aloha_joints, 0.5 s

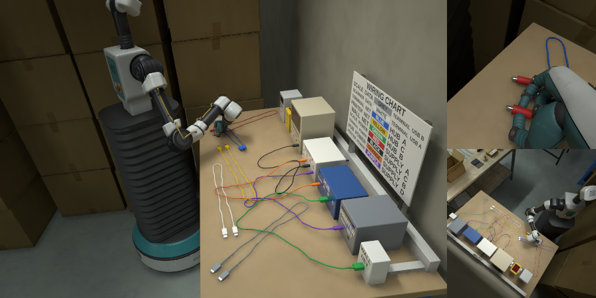R joints -5 35 119 77 -95 -38, 285 -220 835, -34 12 -93, 34 94 0, 1, tips 19 33 106, 20 55 108, 7 43 67, -10 40 59, -21 39 54. Torso joints 370. Base. Camera -416 -1487 1658, 42 73 -53, 83 -56 -10
[-0.094, 0.606, 2.071, 1.345, -1.662, -0.664, 0.01, 0.019, 0.033, 0.106, 0.020, 0.055, 0.108, 0.007, 0.043, 0.067, -0.010, 0.040, 0.059, -0.021, 0.039, 0.054, 0.370, 0.000, 0.000, 0.000]

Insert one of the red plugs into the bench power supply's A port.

[-0.107, 0.768, 2.137, 1.449, -1.524, -0.522, 0.00, 0.018, 0.037, 0.103, 0.020, 0.047, 0.104, 0.007, 0.044, 0.063, -0.010, 0.042, 0.056, -0.021, 0.040, 0.052, 0.370, 0.000, 0.000, 0.000]
